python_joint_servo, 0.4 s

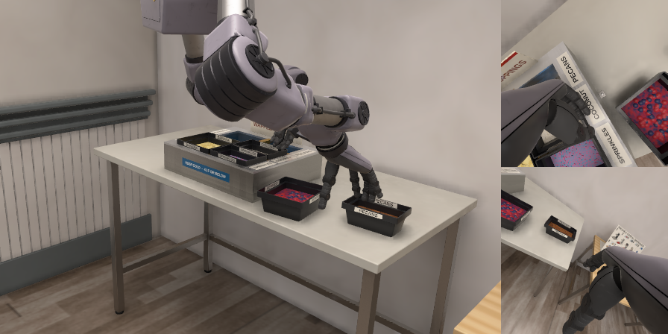R joints -38 54 127 -153 42 -157, 270 -281 1014, 0 -1 -100, 97 25 0, 96, tips 15 -12 123, 26 105 124, 5 106 125, -16 106 122, -40 102 103. L joints 9 13 89 14 -102 31, 396 331 962, -58 -34 -75, -63 -39 67, 21, tips 15 -29 124, 22 -65 126, 5 -65 125, -12 -65 122, -32 -66 110. Torso joints 670. Base. Camera -307 -1183 1427, 35 88 -31, 93 -36 4
right.servo_j([-0.667, 0.939, 2.213, -2.679, 0.741, -2.746])
right.gripper.move(0.096)
right.move_thumb(0.015, -0.012, 0.123)
right.move_index(0.026, 0.105, 0.124)
right.move_middle(0.005, 0.106, 0.125)
right.move_ring(-0.016, 0.106, 0.122)
right.move_little(-0.040, 0.102, 0.103)
left.servo_j([0.162, 0.219, 1.548, 0.249, -1.789, 0.544])
left.gripper.move(0.021)
left.move_thumb(0.015, -0.029, 0.124)
left.move_index(0.022, -0.065, 0.126)
left.move_middle(0.005, -0.065, 0.125)
left.move_ring(-0.012, -0.065, 0.122)
left.move_little(-0.032, -0.066, 0.110)
torso.move(0.670)
base.move(0.000, 0.000, 0.000)

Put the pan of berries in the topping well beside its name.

right.servo_j([-0.668, 0.941, 2.213, -2.677, 0.739, -2.746])
left.servo_j([0.245, -0.010, 1.392, 0.021, -1.699, 0.596])
left.move_ring(-0.012, -0.065, 0.121)
